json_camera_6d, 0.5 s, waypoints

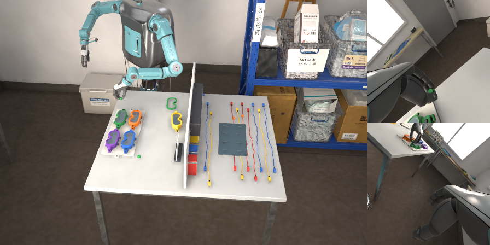R -748 -460 2906, 0 80 60, -6 60 -80, 78, tips 15 0 125, 22 93 126, 4 93 126. L -429 -172 2565, 0 80 60, 100 3 -5, 12, tips 15 -32 125, 21 -59 125, 4 -59 125. Base. Camera 1483, 1 -80 -60
{"right": {"position": [-0.748, -0.460, 2.906], "rotation": [0.998, 0.039, -0.046, -0.060, 0.600, -0.798], "gripper": 0.078, "thumb": [0.015, 0.000, 0.125], "index": [0.022, 0.093, 0.126], "middle": [0.004, 0.093, 0.126]}, "left": {"position": [-0.429, -0.172, 2.565], "rotation": [0.056, -0.599, 0.799, 0.998, 0.033, -0.045], "gripper": 0.012, "thumb": [0.015, -0.032, 0.125], "index": [0.021, -0.059, 0.125], "middle": [0.004, -0.059, 0.125]}, "base": [0.000, 0.000, 0.000]}

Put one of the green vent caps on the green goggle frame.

{"right": {"position": [-0.747, -0.460, 2.906], "rotation": [0.998, 0.039, -0.046, -0.060, 0.600, -0.797], "gripper": 0.078, "thumb": [0.015, 0.001, 0.125], "index": [0.021, 0.093, 0.126], "middle": [0.004, 0.093, 0.126]}, "left": {"position": [-0.403, -0.113, 2.523], "rotation": [0.325, -0.565, 0.758, 0.946, 0.207, -0.251], "gripper": 0.000, "thumb": [0.015, -0.040, 0.123], "index": [0.021, -0.055, 0.124], "middle": [0.004, -0.055, 0.123]}, "base": [0.000, 0.000, 0.000]}
